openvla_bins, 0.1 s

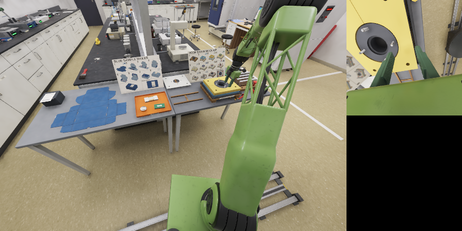R 455 -262 971, -2 63 78, 25 76 -60, 53. Base. Head 5 49. Camera 704, 0 -66 -75

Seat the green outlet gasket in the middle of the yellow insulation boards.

128 128 128 128 128 128 129 128 128 128 128 128
